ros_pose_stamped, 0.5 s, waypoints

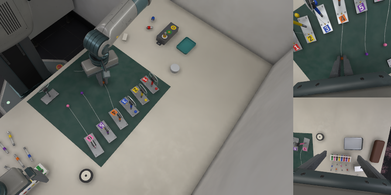R 669 -273 149, 0 0 -100, 0 -100 0, 128. L 478 179 14, -1 -1 -100, -26 -96 1, 11. Camera 880 -82 869, -23 36 -90, 72 69 9
right_pose: {position: {x: 0.6693, y: -0.2726, z: 0.1495}, orientation: {x: 1.000, y: 0.000, z: -0.001, w: 0.000}}
right_gripper: {position: 0.1280}
left_pose: {position: {x: 0.4783, y: 0.1792, z: 0.0138}, orientation: {x: 0.991, y: -0.133, z: -0.003, w: 0.004}}
left_gripper: {position: 0.0113}

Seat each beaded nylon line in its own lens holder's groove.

right_pose: {position: {x: 0.6695, y: -0.2722, z: 0.1495}, orientation: {x: 1.000, y: 0.000, z: 0.000, w: 0.000}}
left_pose: {position: {x: 0.4796, y: 0.1721, z: 0.0744}, orientation: {x: 0.991, y: -0.133, z: -0.003, w: 0.004}}
left_gripper: {position: 0.0103}
